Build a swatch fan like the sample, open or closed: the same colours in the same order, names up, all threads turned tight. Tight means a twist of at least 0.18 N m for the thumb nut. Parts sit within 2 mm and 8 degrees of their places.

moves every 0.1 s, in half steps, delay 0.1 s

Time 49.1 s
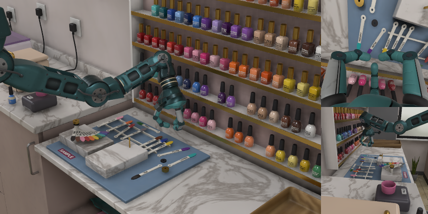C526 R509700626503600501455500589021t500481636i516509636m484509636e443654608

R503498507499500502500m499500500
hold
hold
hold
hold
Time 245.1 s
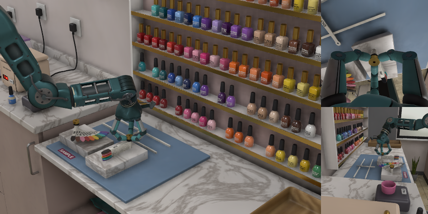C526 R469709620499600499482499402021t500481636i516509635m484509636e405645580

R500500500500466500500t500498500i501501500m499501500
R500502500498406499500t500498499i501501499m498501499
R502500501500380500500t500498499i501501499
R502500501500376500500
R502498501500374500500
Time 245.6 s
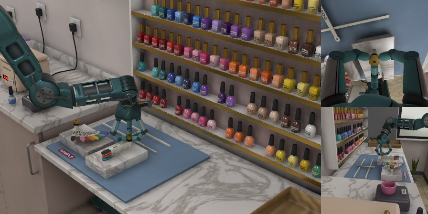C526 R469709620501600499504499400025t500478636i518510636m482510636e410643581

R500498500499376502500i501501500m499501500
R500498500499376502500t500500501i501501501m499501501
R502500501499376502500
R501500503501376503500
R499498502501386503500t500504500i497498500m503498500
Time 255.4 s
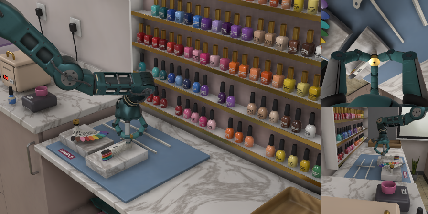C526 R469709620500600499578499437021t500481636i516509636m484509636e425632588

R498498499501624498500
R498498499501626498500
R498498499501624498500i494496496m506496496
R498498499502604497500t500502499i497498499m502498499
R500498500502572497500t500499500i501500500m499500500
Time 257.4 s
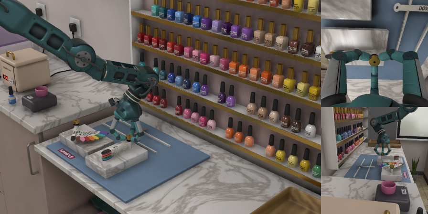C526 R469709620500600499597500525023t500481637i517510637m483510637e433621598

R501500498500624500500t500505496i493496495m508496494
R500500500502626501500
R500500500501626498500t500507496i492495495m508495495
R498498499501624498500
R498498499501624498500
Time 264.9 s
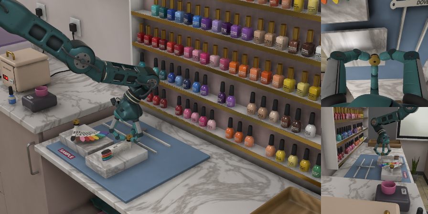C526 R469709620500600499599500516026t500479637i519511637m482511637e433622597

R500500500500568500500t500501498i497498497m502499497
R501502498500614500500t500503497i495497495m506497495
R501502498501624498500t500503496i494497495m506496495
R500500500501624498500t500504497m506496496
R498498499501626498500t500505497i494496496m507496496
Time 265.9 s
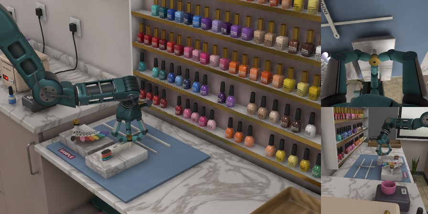C526 R469709620500600499502499400021t500481636i516509636m484509636e410642581

R500498500501576498500t500499500i501500500m500500499
R500498500501544498500t500499500m499501500
Rt500498500i501501500m499501500
Rt500498500i502501500m498501500
hold
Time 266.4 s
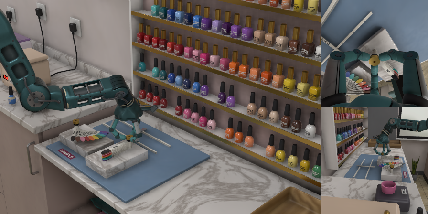C526 R469709620500600500456500410025t500479636i518510636m482510636e400646579

R497500501500496500500
R498502499499460502500t500499500
R498502499499414502500m499501500
R503500499500386500500i501500500
R502500501502378501500
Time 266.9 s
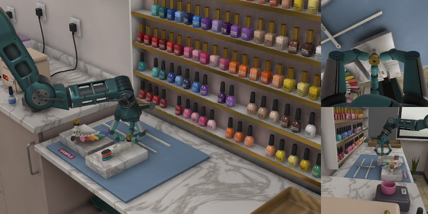C526 R469709620500600499494499400028t500478636i519511636m481511636e405645580

R502500501502376501500
R502498501499376502500
R501498503499376502500
R501498503499376502500
R499500502502376501500
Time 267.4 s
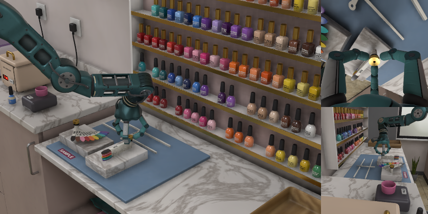C526 R469709620500600499585499448029t500478636i520511636m480511636e423634587

R500500500502378501500t500502500i499499500m501499500
R497498501499398502500t500505500i496498500m504498500
R499498502499426502500t500506500i494497500m505497500
R499500502500496500500i496498500m506497500
R500500500500568500500t500500499i498499499m502499499
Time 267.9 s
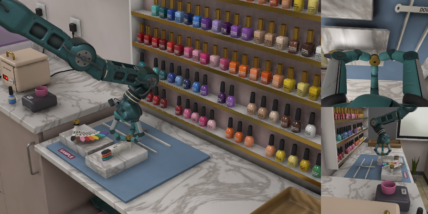C526 R469709620500600500596500529022t500481637i517510637m483510637e434621599

R501500498500614500500t500506495i491495493m509495493
R501500498500626500500t500511492i484491487m516491487
R500500500501626498500t500514490i481489484m518489484
R498498499501626498500i482490486m517490486
R498498499501624498500i483490487
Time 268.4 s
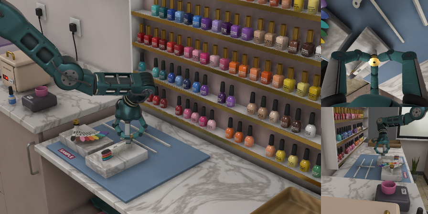C526 R469709620500600499578499438019t500482635i515509635m485509635e425632588

R498498499501624498500
R498498499501624498500
R498498499501624498500t500511493i485491489m514491489
R500496500501604498500t500505497i493496496m507496496
R500496500502574497500t500499500i499500500m501500500
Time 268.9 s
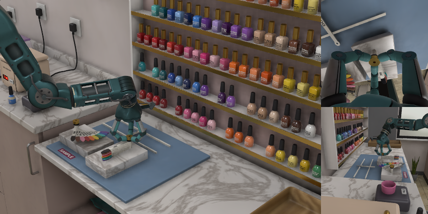C526 R469710620499600499492499400019t500482635i515509635m485509635e406644581

R500498500501506498500t500499500i501500500m499500500
R500500500500434500500t500498499i501501499m499501499
R500500500500388500500t500498499i501501499m498501499
R500500500500376500500
R502500501500376500500
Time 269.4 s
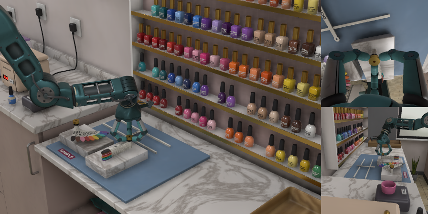C526 R469709620500600499504499400025t500479635i518510636m483510635e408643581

R502500501502376501500
R499498502501376503500
R499498502499376502500i501501500m499500500
R499498502499378502500
R499500502500378500500t500501502i500500501m500500502
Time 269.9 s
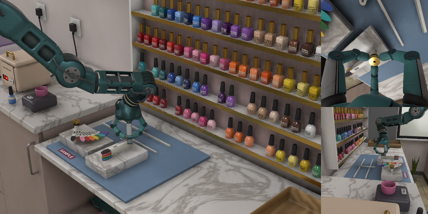C526 R469709620501600499591499458026t500478635i518511636m482510635e427631590

R499498502502396501500t500504502i497498501m503498501
R497498501499428502500t500506501i495497501m504497501
R500498500499498502500
R500500500500568500500t500501499i497498498m502499498
R501502498501612498500t500506495i490494492m511494492
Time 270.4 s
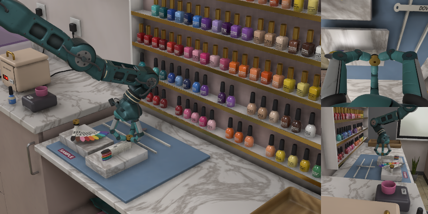C526 R469709620500600499598500517022t500482637i517510638m483510637e434621598

R501500498501624498500t500512491i484491486m517490486
R500500500500626500500t500515489i481489483m519489484
R500498500500626500500t500514490i482490485m517490486
R500498500501624498500m517490487
R500498500501624498500i483490487
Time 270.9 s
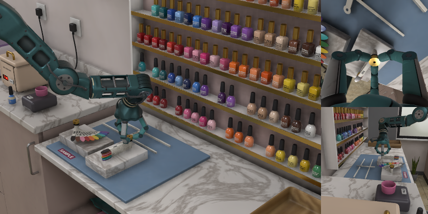C526 R469710620500600499562499422019t500482635i516509635m485509635e422635586

R500498500501626498500
R500498500501624498500t500511492i485491489m515491489
R500496500501602498500t500505497i493496496m507496496
R500496500501574498500t500499500i499500500m501500500
R500498500500506500500t500499500i501500500m500500499
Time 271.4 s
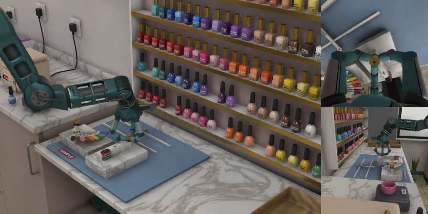C526 R469709620500600500470499405020t500481636i516509636m484509636e404645580

R500500500500434500500t500499499i501501499m499500499
R500502500500388500500t500499499i501501499m499501499
R500502500500376500500t500498499i501501499
R500500500499376502500m498501500
R500498500501376503500
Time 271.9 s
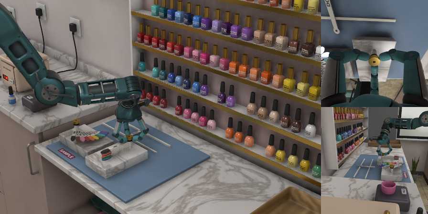C526 R469709620501600499536499407026t500478635i518511635m483510635e412642582

R499498502501376503500
R499500502501376503500t500500501i501501501m499501501
R501500503499376502500
R501498503500378500500t500502501i500500501m500500501
R499498502500398500500t500505501i497498501m504498501
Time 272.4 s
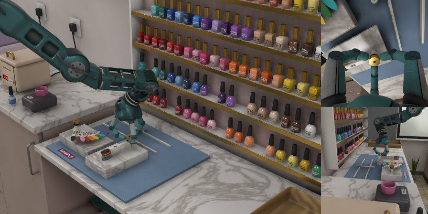C526 R469709620500600499598500478028t500477636i519511636m481511636e430627592

R497498501499428502500t500507500i495497500m505497500
R500500500500496500500t500505500i494497500
R500500500500568500500t500501498i498499498m503498498
R500500500500612500500t500507494i491495493m511494492
R501500498500624500500t500512490i484491486m517490485
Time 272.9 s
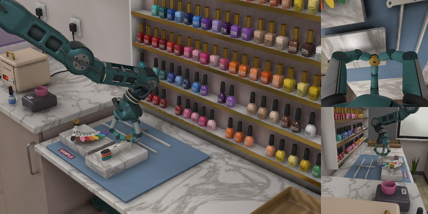C526 R469709620500600500600500509022t500481638i517510637m483510637e433623596

R500500500501626498500t500514490i482490485m518489484
R500498500501626498500i483490487m517490486
R500498500501626498500i483490487
R500498500501626498500
R500498500501624498500
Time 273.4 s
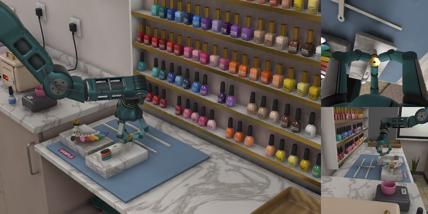C526 R469709620500600499544499410019t500482636i516509635m485509635e418638584

R498498499501624498500t500512492i485491490m515491490
R500498500501604498500t500505497i493496496m507496496
R500498500501578498500t500499500i500500501m500500501
R499500502500544500500i501500500m499500500
R499500502500520500500t500499499i501501499m499500499
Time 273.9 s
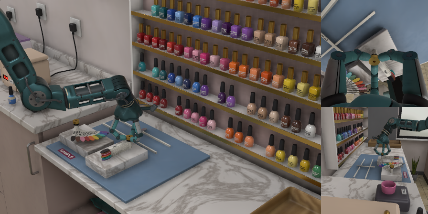C526 R469709620500600500460500408022t500480636i517510636m484509636e402646580

R500502500500504500500t500498499i501501499m499501499
hold
Rm499501499
R500500500500498500500
R500500500500468500500
R500500500500432500500
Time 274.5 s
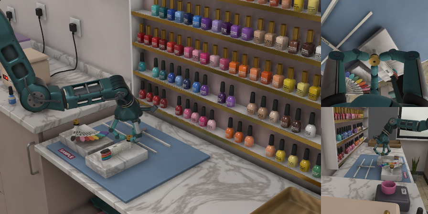C526 R469709620500600500457500410026t500478635i518511635m482510635e400646579

R500502500500408500500
R502500501499402502500
R502500501499418502500
R502498501502440501500t500501501i501501501m499500502
R498500499502466501500t500507501m504498502
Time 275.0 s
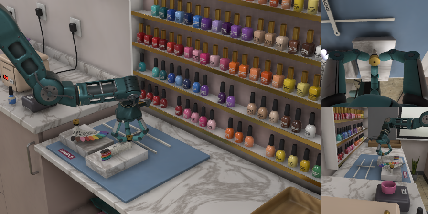C526 R469709620500600499519499402026t500478635i518511635m482511634e412641582

R500498500500486500500t500511501m509495502
Rt500503500i499499500m503498500
Rt500503496i492495496m506497495
Rt500508491i485491490m513493487
Rt500510491i485491489m514492487
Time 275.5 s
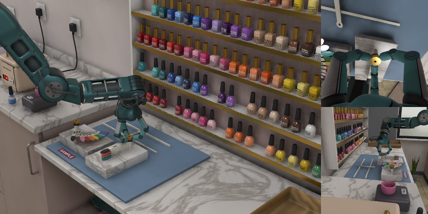C526 R469709620500600500540500408022t500482637i518511636m484509637e415640583

Rt500508494i489493493m511493491
hold
Rt500509494i488493492m512492490
Rt500508495i489494493m511493492
R500498500m510493492
